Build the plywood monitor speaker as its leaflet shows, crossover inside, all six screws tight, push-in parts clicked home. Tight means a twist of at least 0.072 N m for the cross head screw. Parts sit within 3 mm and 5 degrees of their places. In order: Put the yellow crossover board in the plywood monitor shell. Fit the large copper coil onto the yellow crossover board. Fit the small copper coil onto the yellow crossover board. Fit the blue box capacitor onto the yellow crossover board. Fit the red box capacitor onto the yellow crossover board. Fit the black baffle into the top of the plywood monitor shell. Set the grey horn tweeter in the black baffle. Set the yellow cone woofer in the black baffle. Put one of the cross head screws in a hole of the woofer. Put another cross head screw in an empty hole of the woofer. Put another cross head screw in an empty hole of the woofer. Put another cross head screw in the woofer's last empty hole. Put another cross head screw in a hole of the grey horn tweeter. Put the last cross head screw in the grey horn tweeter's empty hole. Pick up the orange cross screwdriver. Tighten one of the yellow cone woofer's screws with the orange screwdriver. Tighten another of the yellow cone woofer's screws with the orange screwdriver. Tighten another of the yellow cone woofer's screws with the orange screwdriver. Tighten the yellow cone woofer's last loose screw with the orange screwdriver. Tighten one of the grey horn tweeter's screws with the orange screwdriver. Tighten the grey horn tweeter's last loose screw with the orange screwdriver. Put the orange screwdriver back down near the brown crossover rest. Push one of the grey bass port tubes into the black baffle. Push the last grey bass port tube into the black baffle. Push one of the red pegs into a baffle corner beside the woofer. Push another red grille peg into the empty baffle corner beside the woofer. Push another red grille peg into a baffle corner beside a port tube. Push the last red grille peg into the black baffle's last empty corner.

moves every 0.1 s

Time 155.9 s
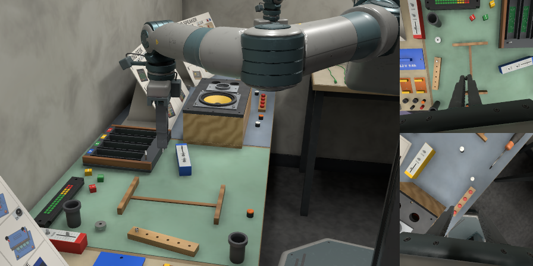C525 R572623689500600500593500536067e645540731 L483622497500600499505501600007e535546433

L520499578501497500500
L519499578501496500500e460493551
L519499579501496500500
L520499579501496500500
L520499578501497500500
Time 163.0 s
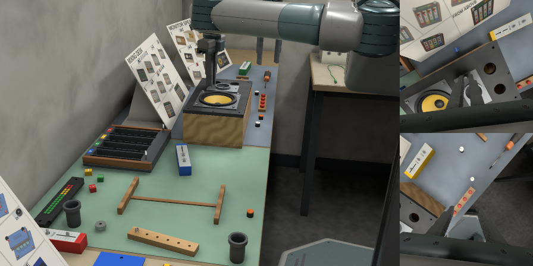C525 R572623690500600500593500536067e645541731 L515631645500600500550500587013e513552560

L495476481500499500500
L490476460500498500500
L485483441500496500500e477488446
L481489428500495500500e476488434
L480494422500495500507
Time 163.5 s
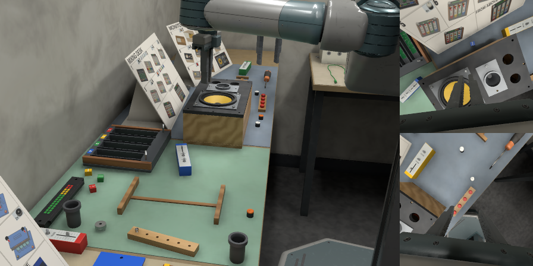C525 R572623689499600500593500536067e645541731 L510624628499600500547500589013e506546543

L480498420500495499500
L480500420499495499500
L479500420499495499500e492499425
L479501420499495500500e497498425
L479501420499495500500e502497424
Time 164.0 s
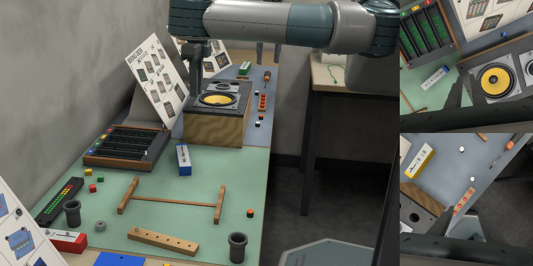C525 R572623689499600500593501536067e645541731 L501624590499600501539499592020e501545509

L480501420499494500500
L480500420499494499500
L480500420499495499500
L480501420499495499500e519502430
L480501420499495500500e523503432
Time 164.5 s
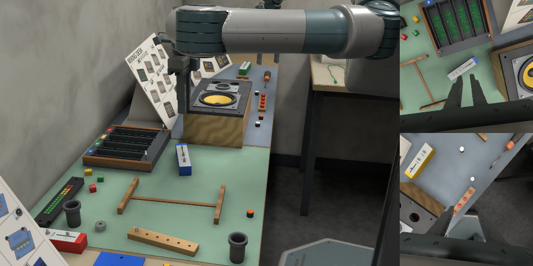C525 R572623689499600500593501536067e646541731 L494624559500600500532500595020e507546476

L479500421500495500500e527502434
L480501421500495500500e530503438
L480501421499495500500
L480501421499495500500
L479500422499494500500
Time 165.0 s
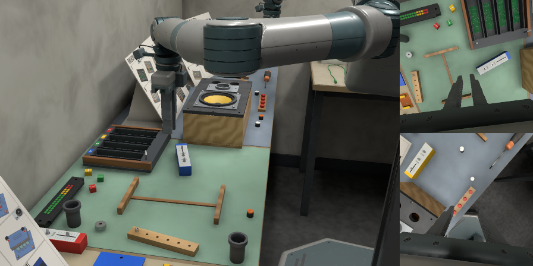C525 R572623689499600500593500536067e645541731 L486625525500600500525500597020e522547448

L479500422500494500500
L480501421499495500500e534503460
L480503421499495500500e532501466
L480506422499495501500
L480514424499495501500
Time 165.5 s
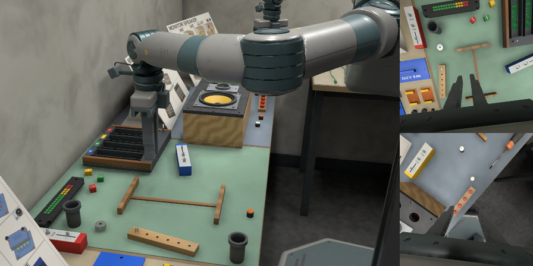C525 R572623689500600500593500536067e645541731 L476626488500600501516499599020e537549431

L481523427499495501500
L484536436499496500500
L488548450500497500500
L492551468500498501500
L496545483
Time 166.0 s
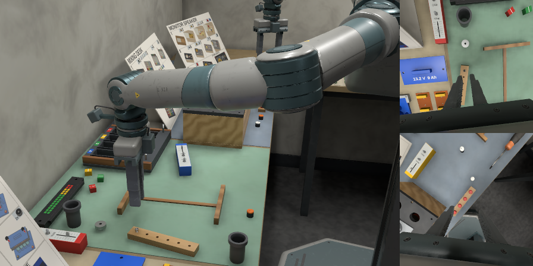C525 R572623689499600500593500536067e645541731 L471644465501600501511499599020e544554426

L499531494
hold
hold
hold
hold
hold
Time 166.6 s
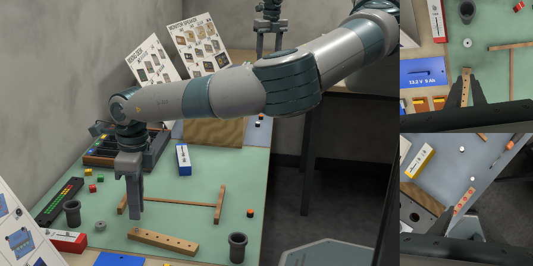C525 R572623689500600500593500536067e645541731 L471650464500600500511500599020e543556426

hold
L500499501
hold
L500499502
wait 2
L501499500
hold
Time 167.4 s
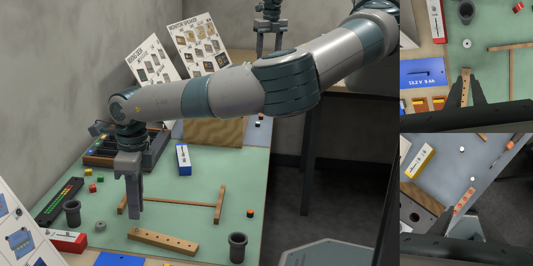C525 R572623689500600500593500536067e645541731 L470650464500600500511500599020e543556427

L501504499e496498503
L501511499
L501519499500499500500
L501523500
L501522500
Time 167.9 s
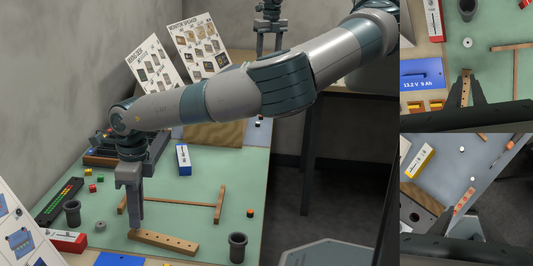C525 R572623689500600500593500536067e645541731 L470657464500600500511500599020e541557428

L501517500
L501511499
L501505500
hold
hold
hold
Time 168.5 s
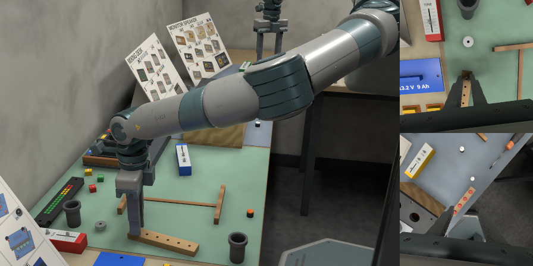C525 R572623689500600500593500536067e645541731 L470661464500600500510500599020e540559429

L501499500500500500480
hold
hold
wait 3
L501488500
L501475501
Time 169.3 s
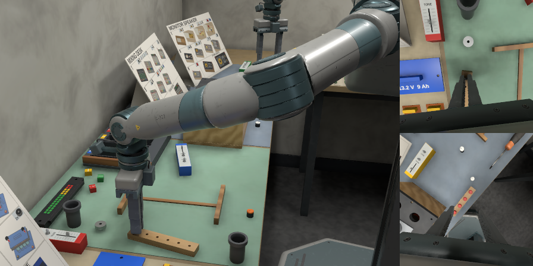C525 R572623689500600500593500536067e645541731 L470661464500600500510500599008e540559429

L502457502
L503445505
L507435514
Re498501500 L512432525500499499500e502482498
L518437540499498499500
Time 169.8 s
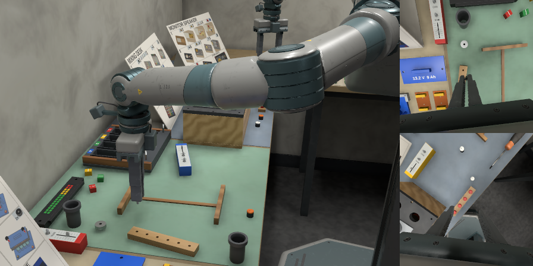C525 R572623689500600500593500536067e645541731 L472638468499600501510500599008e544553425

L523448553499497499500
L527463564500497499500
L530476570500497499500
L532488574501497499500e473493525
L533494575501497499500e468492532
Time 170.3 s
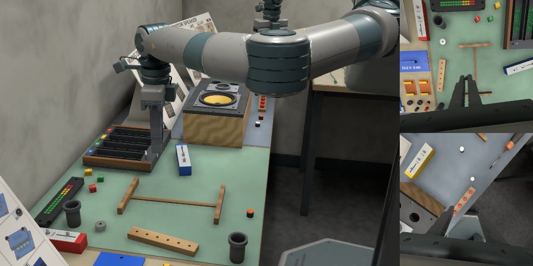C525 R572623689500600500593500536067e645541731 L481623491500600499506501600008e538548431

L532498576501497500500e466492536
L533499575500497500500e464493541
L533500575500496500500e462495548
L533499575501496499500e462496553
L532499575501497499500e463496557
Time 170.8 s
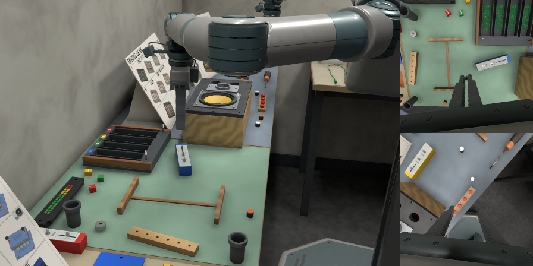C525 R572623689500600500593500536067e645541731 L493622524499600499501501600008e522545448

L532499575501497500500e465495561
L532500574501497500500e467498568
L532499574501497500500e471497570
Re497497500 L532499574501497500500e475498574
L532499574501496500500e479497578
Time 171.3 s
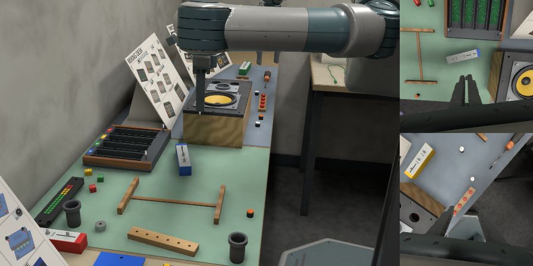C525 R572623689500600500593500536067e645541731 L506622557500600499496501600008e507543477

L532499574501496500500
L533500574501496500500
L533499574501497500500
L532499574501497500500
L532499574501497500500e504501579
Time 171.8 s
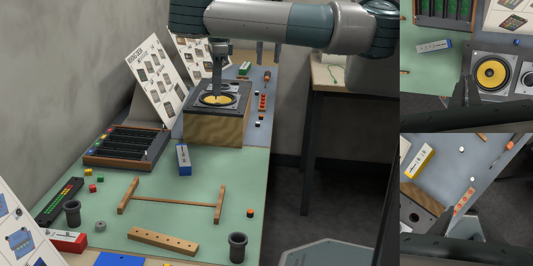C525 R572623690500600500593500536067e645541731 L520622594500600499490501600008e501543512

L532500574501497500500e510500580
L532500573501497500500
L532502572501497500500
L530504570501497500500
L527508564501497500500
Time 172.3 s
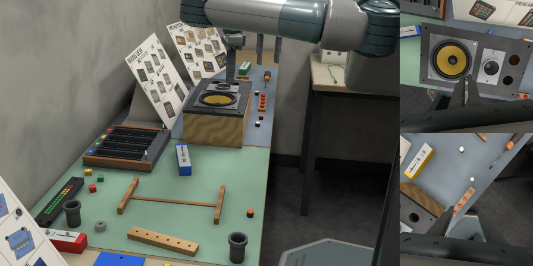C525 R572623690500600500593500536067e645540731 L532623626501600499485501599008e507544546

L521513549502497501500e521509548
L514515532e516510534
L507511516
L503505505501500500500
L500501500
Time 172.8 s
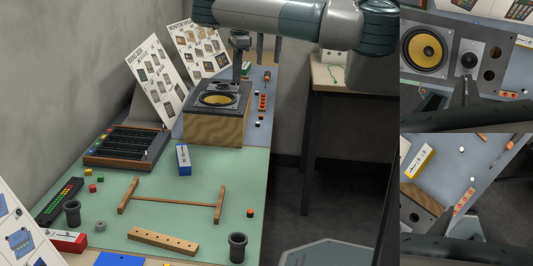C525 R572623689499600500593500536067e645540731 L538628641500600500483500599008e513548560

hold
hold
hold
hold
L501499497
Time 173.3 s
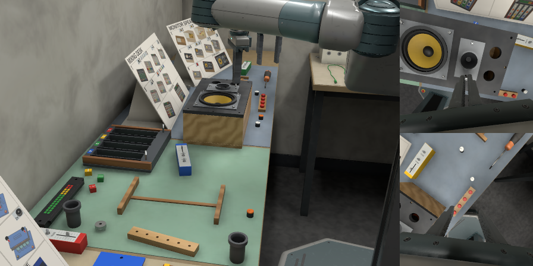C525 R572623690499600500593500536067e645540731 L538628641500600500483500599008e513548560

hold
L500499497
hold
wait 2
L501500499
L501501499
